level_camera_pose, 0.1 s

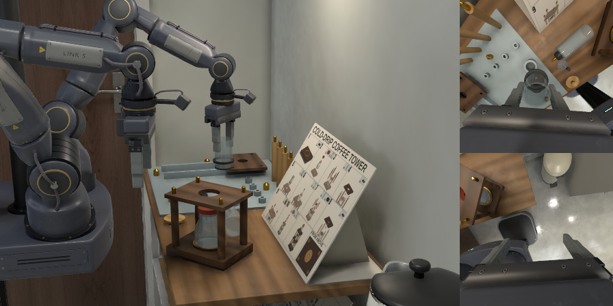R -178 418 1286, 0 100 0, -1 0 -100, 110. L -23 521 1841, 0 100 0, -57 0 -82, 50. Base. Camera 712, 0 28 96, 100 1 0
R455605572500600500499500400110 L494630710500600500443500418050 B500500500

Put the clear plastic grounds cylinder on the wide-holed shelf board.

R455605571 L493624698500600500443500418039
